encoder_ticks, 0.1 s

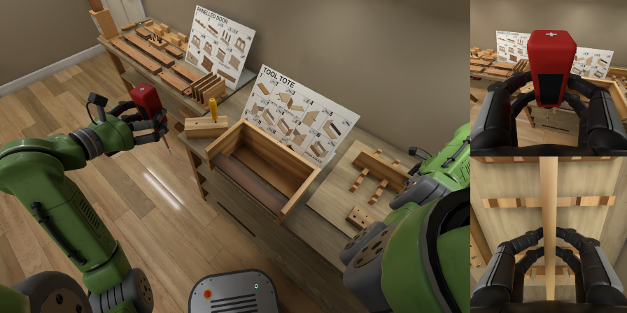R joints 60 27 46 19 37 -113 27, 359 -679 874, 0 0 -100, 64 -77 0, 9, tips 19 -11 145, 18 14 146, -18 14 146, -18 -11 146. L joints 21 -24 56 112 92 -110 96, 503 136 1180, 72 -61 -33, -64 -76 1, 35, tips 19 25 146, 18 -25 145, -18 -25 144, -18 26 146. Torso joints 726. Base. Camera 103 -12 1560, 55 -7 -83, -13 -99 0
2731,2355,2577,2267,2471,761,2360,9,19,-11,145,18,14,146,-18,14,146,-18,-11,146,2290,1772,2691,3328,3091,793,3136,35,19,25,146,18,-25,145,-18,-25,144,-18,26,146,726,0,0,2048

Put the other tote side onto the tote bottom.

2730,2352,2609,2258,2487,730,2378,0,19,22,123,18,-34,108,-18,-35,108,-18,35,108,2254,1817,2693,3273,3103,790,3127,20,19,-12,128,16,25,114,-20,25,109,-20,-24,117,726,0,0,2048
